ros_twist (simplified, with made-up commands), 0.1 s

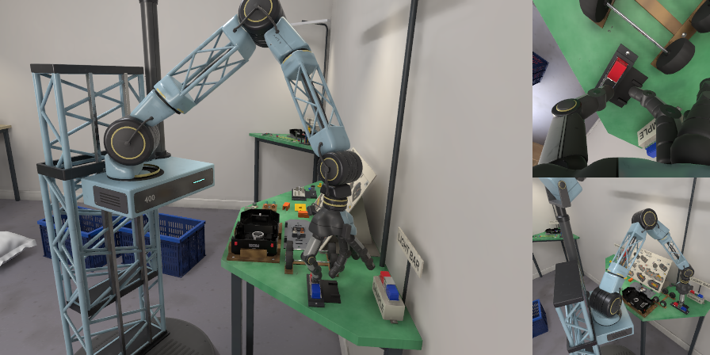R 636 98 52, -4 -6 -100, 55 83 -7, 25, tips 0 -25 174, 30 125 157, 0 24 178, -30 124 157. Camera 914 -709 545, -48 83 -28, 86 50 2

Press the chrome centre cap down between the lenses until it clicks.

twist: {linear: {x: -0.002, y: 0.001, z: -0.032}, angular: {x: 0.00, y: 0.00, z: 0.00}}
gripper: {position: 0.026}
thumb: {thumb_x: 0.000, thumb_y: 0.000, thumb_z: 0.000}
index: {index_x: 0.000, index_y: 0.000, index_z: 0.000}
middle: {middle_x: 0.000, middle_y: 0.000, middle_z: 0.000}
ring: {ring_x: 0.000, ring_y: 0.000, ring_z: 0.000}
